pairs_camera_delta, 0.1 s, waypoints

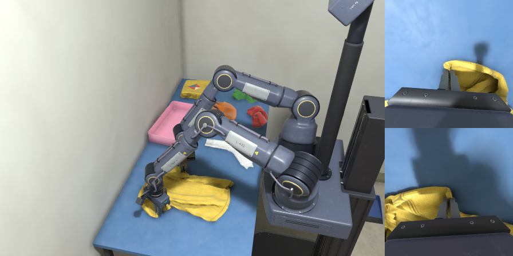R -42 200 1637, 3 79 61, 99 -10 9, 6. L -143 353 1440, 2 79 61, -73 -40 56, 3. Base. Camera 1159, -3 -80 -60

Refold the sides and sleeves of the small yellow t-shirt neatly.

R: position x=+0 y=-6 z=+1 rotation rx=-0.1 ry=-0.3 rz=+0.0 grip=+1 | L: position x=+0 y=+0 z=-7 rotation rx=-0.2 ry=+0.6 rz=-0.3 grip=-3 | base forward=+0 left=+0 turn_left=+0.0
